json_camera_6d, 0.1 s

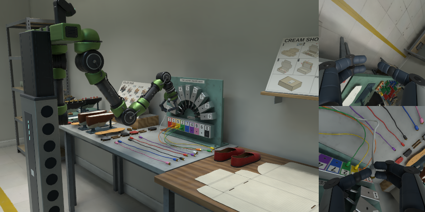R 53 38 1905, -19 89 43, -98 -22 3, 4, tips 0 -9 126, 12 13 131, -12 12 131. L -912 40 2315, -39 83 40, -84 -50 21, 23, tips 0 20 130, 12 -19 130, -12 -19 130. Base. Camera 564, -1 -99 -17
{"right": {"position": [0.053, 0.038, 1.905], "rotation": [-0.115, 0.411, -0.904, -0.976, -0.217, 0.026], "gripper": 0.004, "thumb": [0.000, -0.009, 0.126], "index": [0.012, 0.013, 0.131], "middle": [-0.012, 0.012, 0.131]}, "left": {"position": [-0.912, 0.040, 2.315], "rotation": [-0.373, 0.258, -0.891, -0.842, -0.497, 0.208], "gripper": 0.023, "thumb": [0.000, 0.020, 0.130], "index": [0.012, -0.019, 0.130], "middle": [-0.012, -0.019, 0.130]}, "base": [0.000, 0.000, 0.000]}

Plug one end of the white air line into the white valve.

{"right": {"position": [0.101, 0.062, 1.876], "rotation": [-0.314, 0.385, -0.868, -0.940, -0.252, 0.228], "gripper": 0.000, "thumb": [0.000, 0.006, 0.115], "index": [0.012, -0.002, 0.121], "middle": [-0.012, -0.004, 0.121]}, "left": {"position": [-0.912, 0.040, 2.315], "rotation": [-0.373, 0.257, -0.892, -0.842, -0.497, 0.209], "gripper": 0.023, "thumb": [0.000, 0.021, 0.130], "index": [0.012, -0.020, 0.130], "middle": [-0.012, -0.020, 0.130]}, "base": [0.000, 0.000, 0.000]}
